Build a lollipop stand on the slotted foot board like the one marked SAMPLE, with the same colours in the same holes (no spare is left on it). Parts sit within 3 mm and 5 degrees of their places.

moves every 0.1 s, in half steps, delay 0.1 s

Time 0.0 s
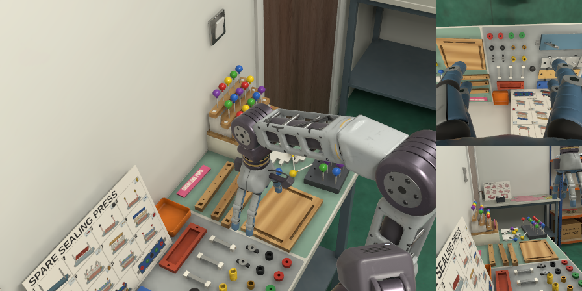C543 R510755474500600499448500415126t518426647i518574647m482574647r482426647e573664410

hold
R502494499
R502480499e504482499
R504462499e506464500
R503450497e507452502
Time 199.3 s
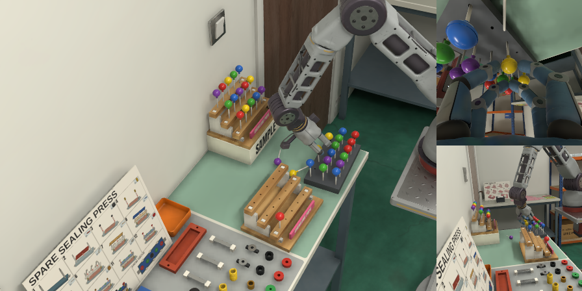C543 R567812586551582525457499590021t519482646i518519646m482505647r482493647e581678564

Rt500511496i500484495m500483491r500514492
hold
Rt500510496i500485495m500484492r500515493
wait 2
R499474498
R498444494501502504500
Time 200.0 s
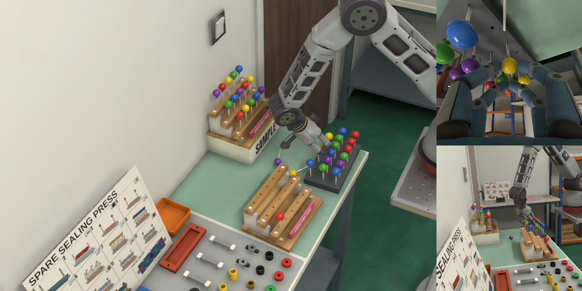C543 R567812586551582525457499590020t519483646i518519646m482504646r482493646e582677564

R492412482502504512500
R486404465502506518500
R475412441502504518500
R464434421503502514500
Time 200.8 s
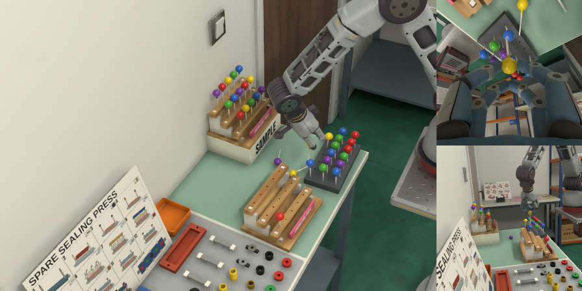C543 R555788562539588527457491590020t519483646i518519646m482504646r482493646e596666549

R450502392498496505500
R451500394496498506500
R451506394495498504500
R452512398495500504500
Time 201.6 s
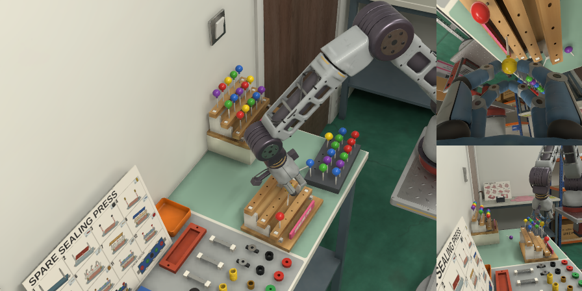C543 R537796524537590525456493590020t519483646i518519646m482504646r482493646e583680531

R496528495
hold
hold
hold
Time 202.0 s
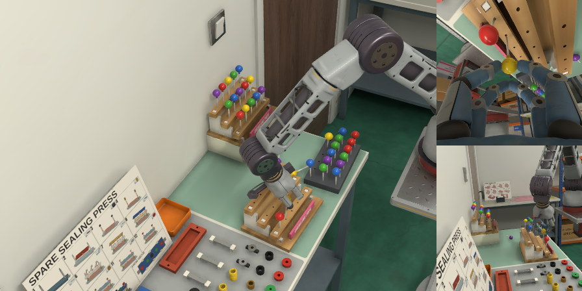C543 R537801523537589525457493590020t519483646i518519646m482504646r482493646e581682530

R505500502
R508500504
hold
hold
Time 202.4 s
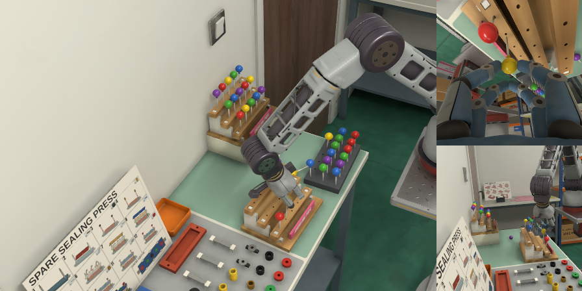C543 R538801523537589525457493590020t519483646i518519646m482504646r482493646e581681530

hold
R495506498501502497500
R492512494504502494500
R492512494
R499508496
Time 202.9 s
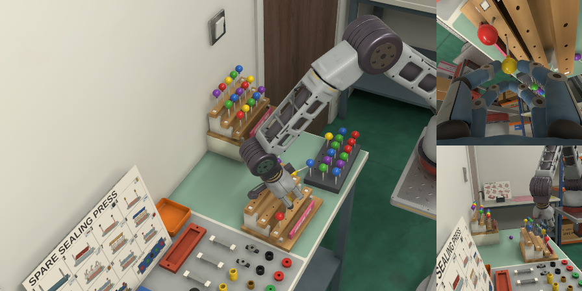C543 R537802522539588526457492590020t519483646i518519646m482504646r482493646e579684529

hold
hold
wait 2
R501502502
R501504502
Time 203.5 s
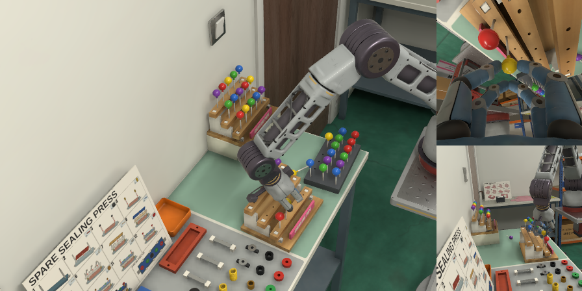C543 R537803522539588526457492590020t519483646i518519646m482504646r482493646e579685529

R501504502
R503504501
R503506501
R501506502
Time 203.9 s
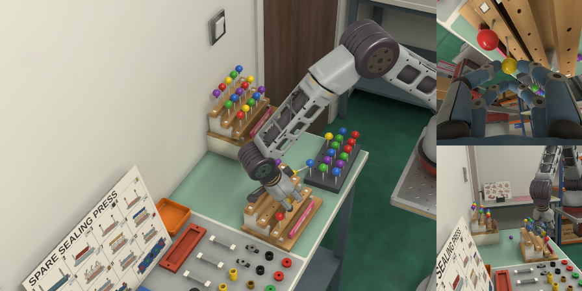C543 R537804523539588526457492590020t519483646i518519646m482504646r482493646e578685529

R500508500
R500508500t500507498i500489496m500488495r500511495
R501508496504498501500t500502499i500496499m500496498r500504498
R500508494508498504500t500499500i500501500m500501500r500499500
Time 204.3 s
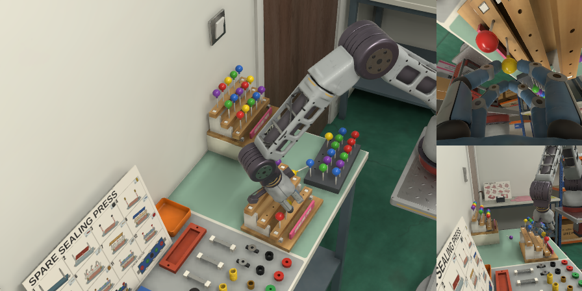C543 R537805523539588526457492590021t519482646i518519646m482504647r482493646e578686529

R501508489510498505500
R501506491510500503500i500501500r500499500
R502504493509500501500t500499500i500501500m500501500
R501504497t500497500i500503500m500503500r500498500
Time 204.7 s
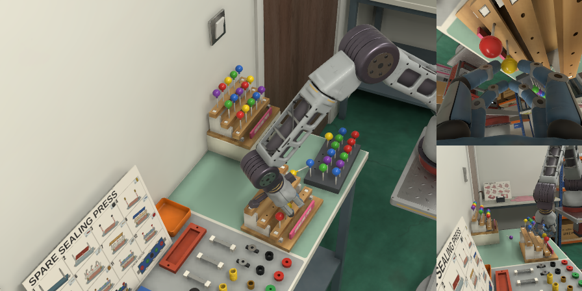C543 R537807521537587533456485589024t519481646i518521646m482506647r482491647e578687526

Rt500492500i500507500m500508500r500492500
R500502500502500499500i500507500m500512500r500488500
Rt500496500i500504500m500514500r500488500
Rt500501500i500501500m500511500
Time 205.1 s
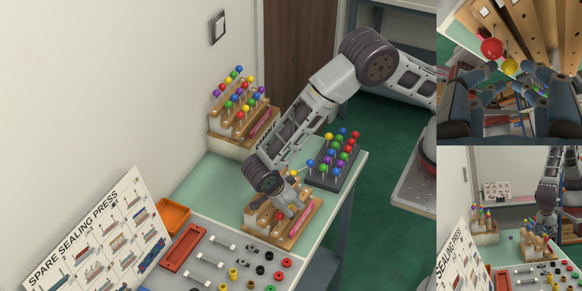C543 R537807521537586534457484589037t519474646i518527646m482514647r482483647e578688525

Ri500498500m500507500
R503488503t500503500r500498500
R507468508498500501500i500497500
R520462527497502499500i500497500
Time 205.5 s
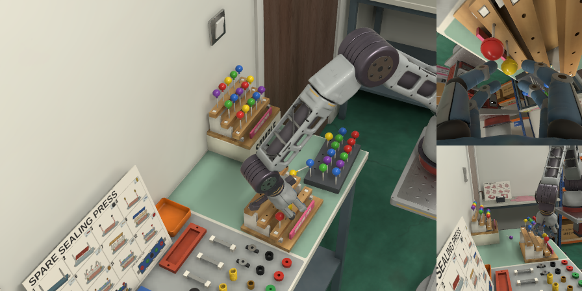C543 R538806521537586534456483589034t519476646i518526646m482523647r482477647e579686526

R540478556497504492500i500498500
R556496578496506489500
R562502587495508487500
R562500589494510489500
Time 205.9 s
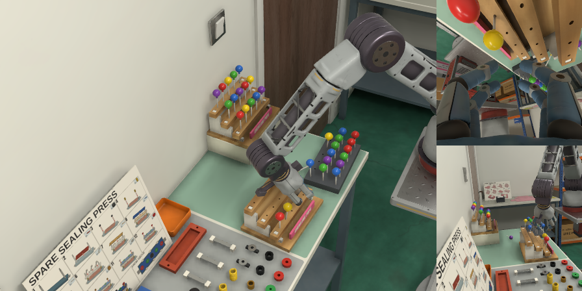C543 R546802533542585531458488590031t519477646i518524646m482523647r482477647e582679534

R562500589494512489500
R562500589493514492500
R562500587493516492500
R561502585493516492500
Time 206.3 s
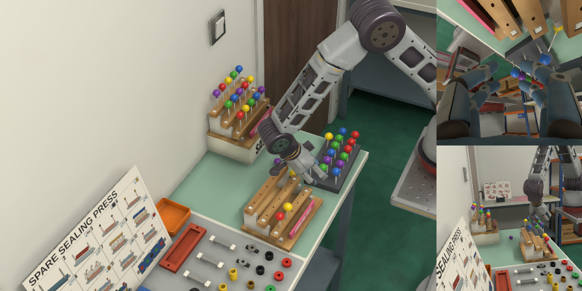C543 R559802550550583523466495594031t519477646i518524646m482523647r482477647e585674546

R556502578494516494500
R541510558496512495500
R524522532497508499500
R508526512
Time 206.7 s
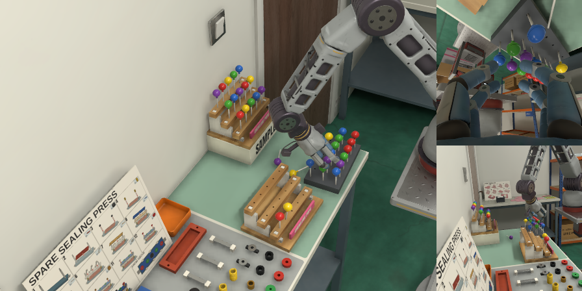C543 R569803564555582514475500597031t519477646i518524646m482523647r482477647e586673555

R501516504
hold
hold
hold
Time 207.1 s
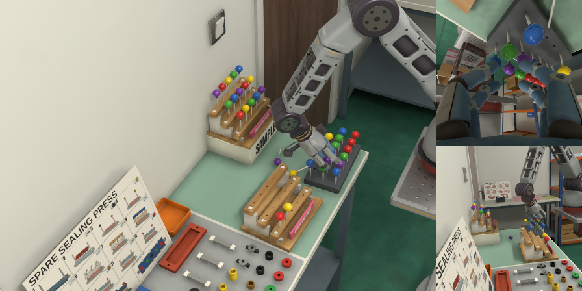C543 R569806564555582514476500597031t519477646i518524646m482523647r482477647e585674556

R497514499502500499500
R496526499501500497500
R496532499501498497500
R498526501
R500516500
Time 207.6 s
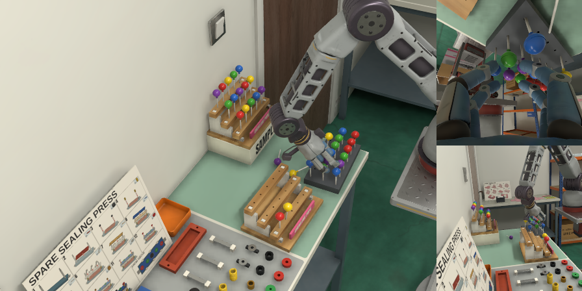C543 R569811564556581515476499597031t519477646i518524646m482523647r482477647e581678555

hold
hold
Rt500501500i500499500m500498500r500502500
Rt500504500i500495500m500495500r500505500
Rt500504500m500495500r500505500
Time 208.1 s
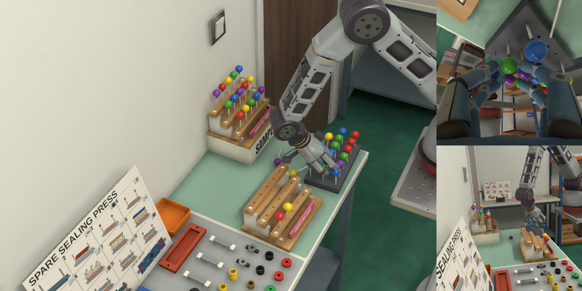C543 R569812564556582515475499597030t519477646i518523646m482523647r482477647e580678555

Rt500504500i500496500m500495500r500505500
Rt500504500i500495500m500494500r500505500
Rt500499500i500501500r500505500
Rt500499500i500501500m500494500r500505500
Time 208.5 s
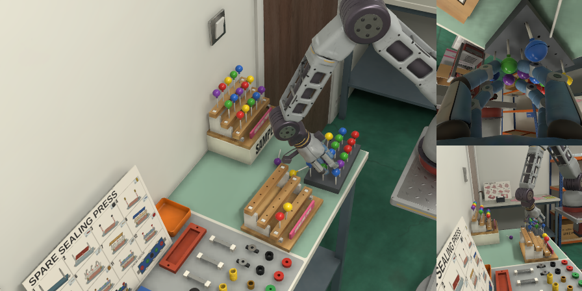C543 R569812564556582515475499597023t519481647i518520647m482516647r482484647e580678555

Rm500494500r500506500
Rm500494500r500506500
Ri500499500m500494500r500506500
Rm500494500r500506500
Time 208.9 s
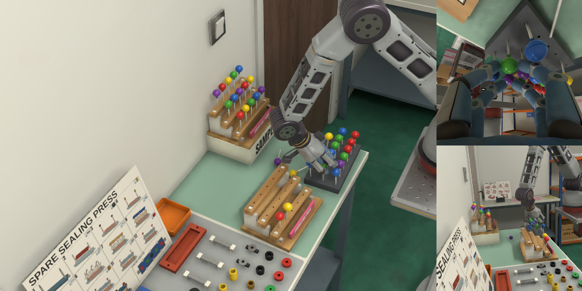C543 R569812564556582515475499597025t519480647i518521647m482510647r482490647e580678555

Rt500501499i500498499m500498499r500502499
Rt500506498i500492497m500493496r500507496
Rt500510497i500486496m500488494r500512494
Rt500512497i500484495m500485493r500514493
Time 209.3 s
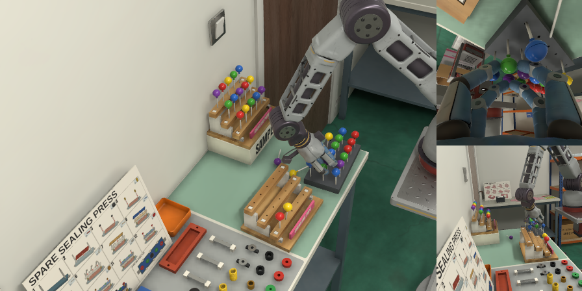C543 R569812564556582515475499597022t519481646i518519646m482506646r482494646e580678555

hold
hold
Rt500510496
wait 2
R497476497
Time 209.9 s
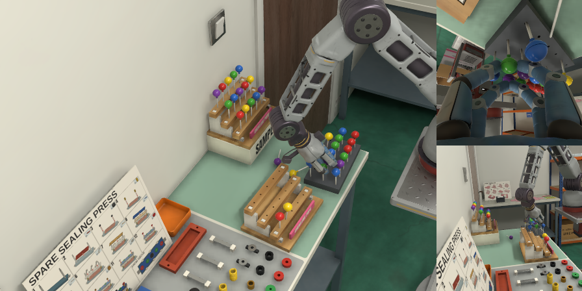C543 R569812564556582515475499597020t519482646i518518646m482505646r482494646e580678555

R492452490
R473442465501494504500
R454454440500486506500
R439468420500482506500
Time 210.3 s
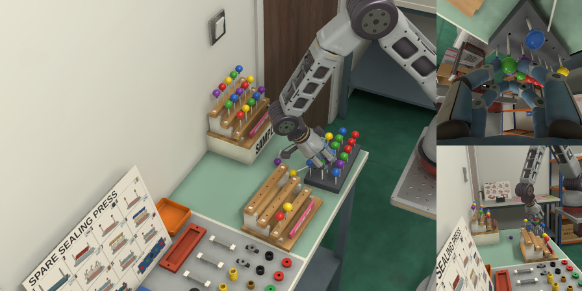C543 R565804560554582516473499596020t519482646i518518646m482505646r482494646e585674551

R435478415499482504500
R432484411499484503500
R432484413498486505500
R437488420498490505500
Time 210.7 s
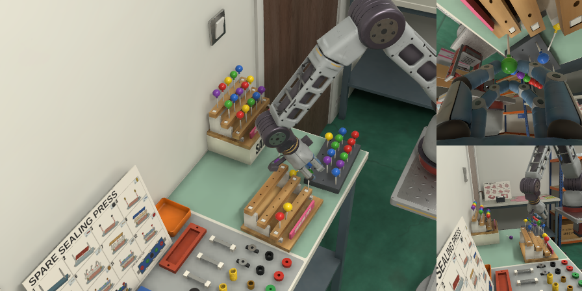C543 R552799543549584522461498592020t519482646i518518646m482505646r482494646e583677540

R444490430498492505500
R462506452499494503500
R481520475
R493520492
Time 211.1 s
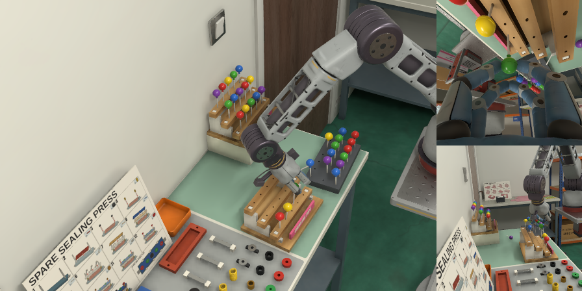C543 R542799531546586524456498590020t519482646i518518646m482505646r482494646e580681534

hold
hold
hold
R498506501
R496512499
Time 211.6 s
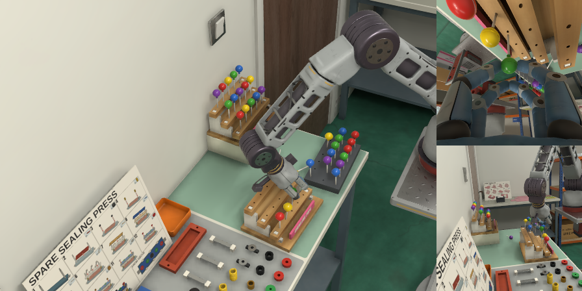C543 R542800530546586524456498590020t519482646i518518646m482505646r482494646e579682534

R496512499
R500506500
hold
R501502502
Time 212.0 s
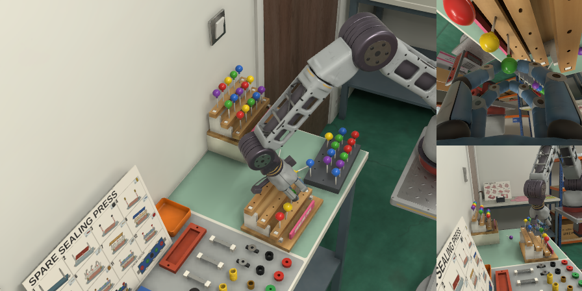C543 R541802530546586524456498590020t519482646i518518646m482505646r482494646e579683534

hold
hold
hold
R502500499
R504502499
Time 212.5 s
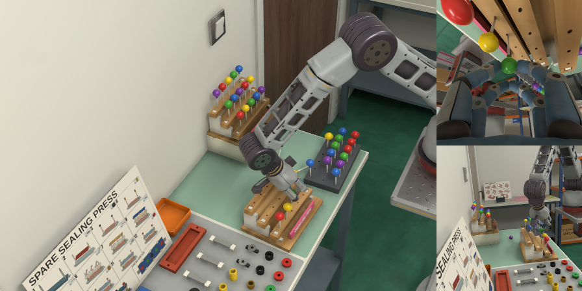C543 R542803531546586524456498590020t519482646i518518646m482505646r482494646e578683534

R504504499
R504506499
R503506501
R503504501
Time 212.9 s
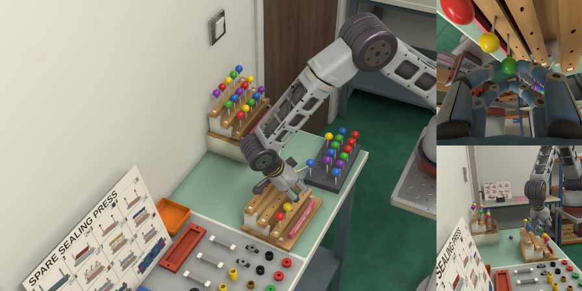C543 R542804530546586524456498590020t519482646i518518646m482505646r482494646e578683534

R500506500
R500508500
R499510498503500501500t500505498i500492497m500493497r500507497
R500506494507500502500t500501500i500499500m500499500r500501500
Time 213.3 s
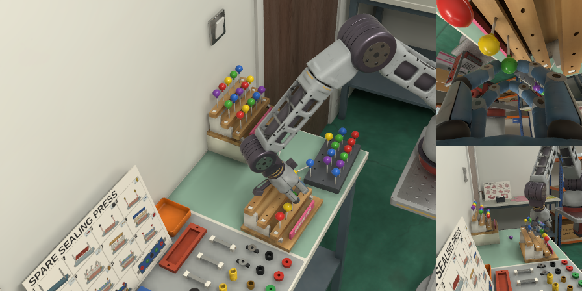C543 R542805531545586525457497590020t519482646i518518646m482505646r482494646e578684534

R501506489511500502500t500499500i500501500m500501500r500499500
R501506489511500502500
R502506493509500501500t500499500i500501500m500501500r500499500
R501506496506500500500t500499500
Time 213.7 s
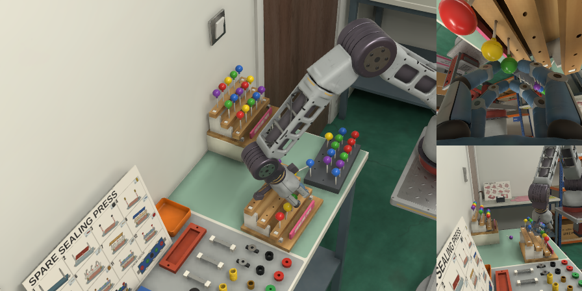C543 R542806529544584530457490590024t519480647i518520647m482507646r482492646e577685530

R501504496504500501500t500495500i500505500m500505500r500495500
R499502498t500493500i500507500m500511500r500489500
Ri500506500m500514500r500486500
Rt500498500i500502500m500512500
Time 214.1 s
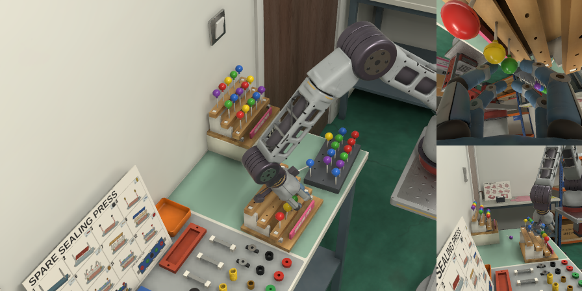C543 R542807528544584532457488589036t519474647i518526647m482516646r482483646e577686529

Rt500501500i500499500m500508500r500493500
R501496502t500503500i500498500
R503478508i500497500
R509462520499498498500
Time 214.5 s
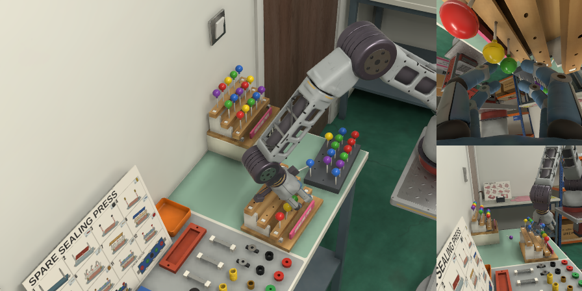C543 R542805529544584532457489589033t519476647i518525647m482523646r482477646e578685530

R522470552499498496500
R532488582497498492500
R537500601495498491500
R538502605495498491500
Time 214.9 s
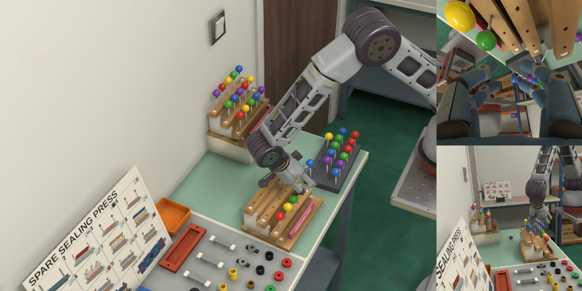C543 R548801543547583531455492589031t519476647i518523647m482523646r482477646e581680538

R540502605496500493500
R540502603496502493500
R538502597496502495500
R534506586494502496500
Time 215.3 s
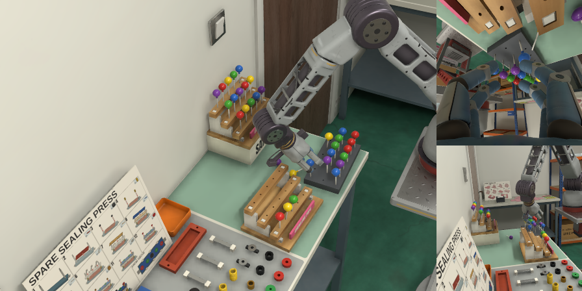C543 R556802563551582527456498590031t519476647i518523647m482523646r482477646e583676550

R523516555
R509528526
R502524506
R501510502
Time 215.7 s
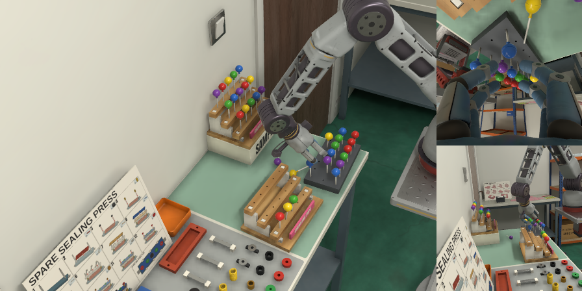C543 R559806571552582526456500590031t519476647i518523647m482523646r482477646e581677555

hold
hold
hold
R503512501
R503526501
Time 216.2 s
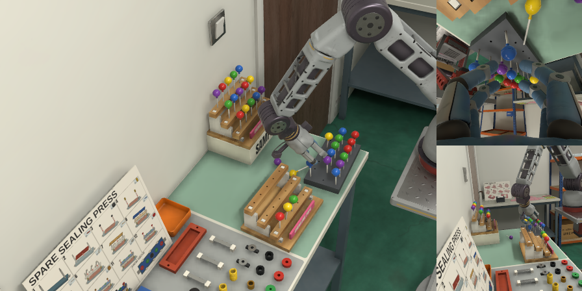C543 R559807571552582526456500590031t519476647i518523647m482523646r482477646e581678555

R503532501
R500528500
R500516500
hold
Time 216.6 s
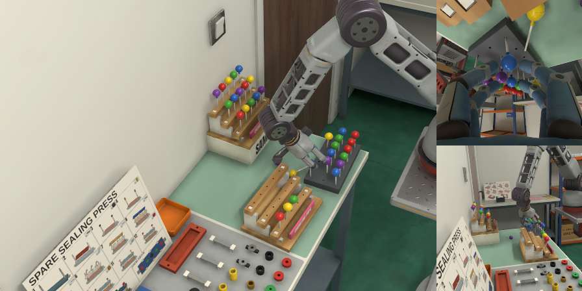C543 R559812571552581526456500590031t519476647i518523647m482523646r482477646e578681555

hold
Rt500502500i500498500m500499500r500501500
Rt500505500i500495500m500496500r500504500
Rt500505500i500495500
Rt500505500i500495500m500496500r500504500
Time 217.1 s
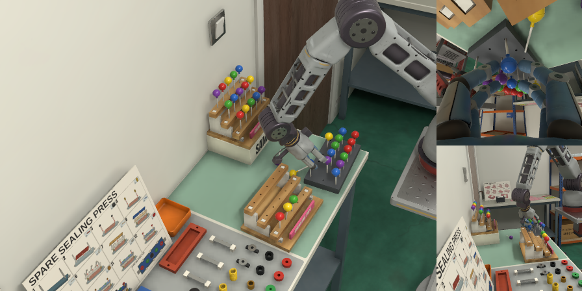C543 R559812571552582526456500590024t519480647i518520647m482521646r482479646e578681555

Rt500501500i500498500m500496500r500504500
Ri500499499m500496500r500504500
Rm500496500r500504500
Rm500496500r500504500
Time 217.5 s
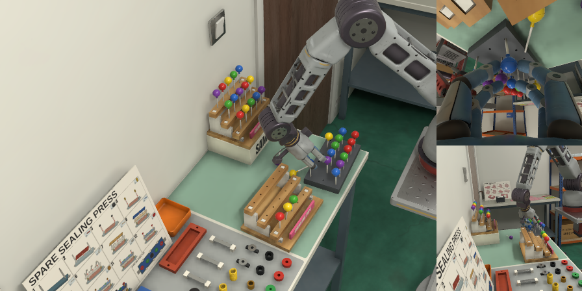C543 R559812571552582526456500590023t519480647i518520647m482517646r482484646e578681555

Rm500496500r500504500
Ri500499500m500496500r500504500
Ri500499500m500496500r500504500
Ri500499500m500495500r500504500
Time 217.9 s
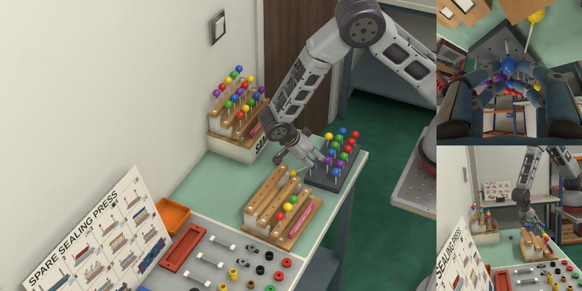C543 R559812571552582526456500590024t519481647i518520647m482512646r482488646e578681555

Rm500495500r500504500
Rm500495500r500504500
Rm500495500r500504500
Rr500505500
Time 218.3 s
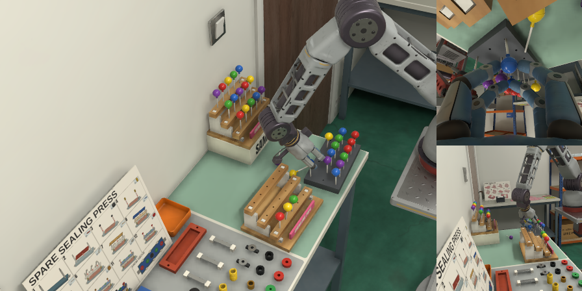C543 R559812571552582526456500590024t519481647i518520647m482507647r482492647e578681555

Rt500505498i500494498m500496498r500504498
Rt500509497i500489496m500491495r500509495
Rt500512496i500484494m500486492r500513492
hold
Rr500513494
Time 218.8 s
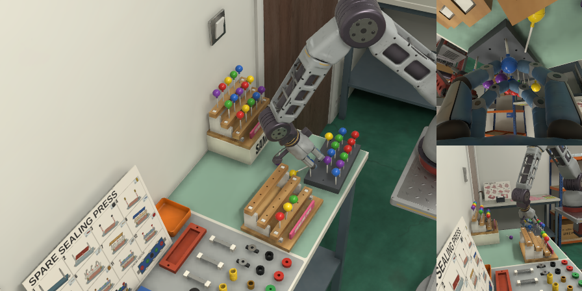C543 R560812571552582526456500590020t519483646i518519646m482505645r482494645e578681555

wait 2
R500478500
R498456494
R490444470503502503500
R479452444506502504500
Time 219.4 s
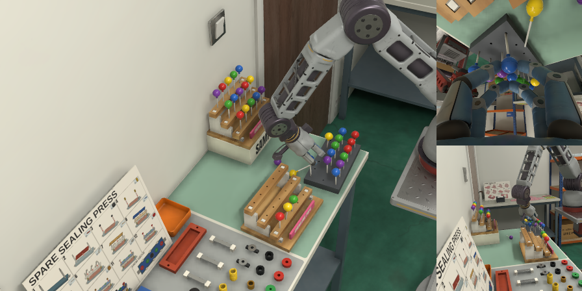C543 R559805569551582526456499590020t519483646i518519646m482505645r482494645e582677554

R471464421506500504500
R468476412505498502500
R464482409505500502500
R467484410505502502500
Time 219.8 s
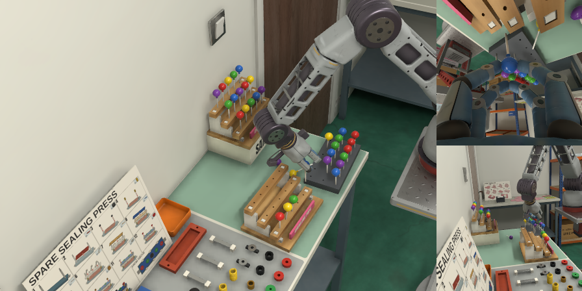C543 R552799552549582530456494590020t519483646i518519646m482505645r482494645e583676544

R470486417
R473490429503500503500
R482506453
R490520478
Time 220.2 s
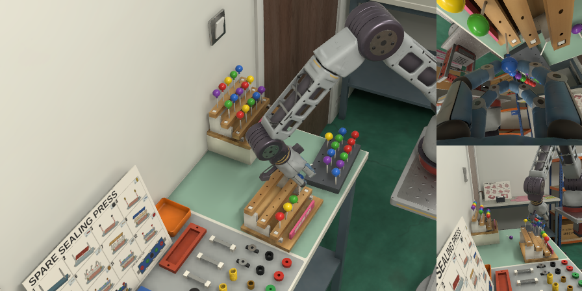C543 R547798538547582532456490590020t519483646i518519646m482505645r482494645e582679536

R496520495
hold
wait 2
R497504499
R496508495
